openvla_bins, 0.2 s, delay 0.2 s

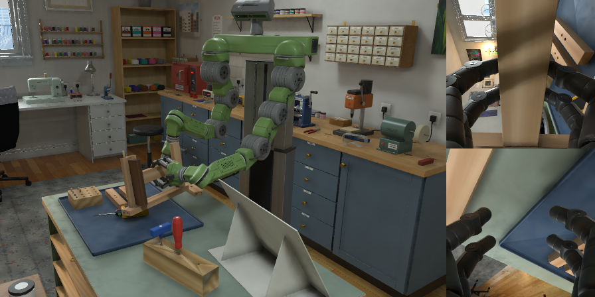R -258 99 1915, -17 90 40, -33 33 -88, 62, tips 19 -39 146, 18 39 147, -18 39 147, -18 -39 147. L -270 96 1670, -76 -3 64, 12 97 19, 42, tips 17 32 144, 18 -27 144, -18 -27 144, -18 31 145. Base. Camera 747, 2 -96 -28

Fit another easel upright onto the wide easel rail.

161 141 131 125 170 145 125 128 128 128 128 128 128 128 128 128 128 128 128 128 128 128 128 128 128 56 128 128 128 128 128 128 128 128 128 128 128 129 128 128 128
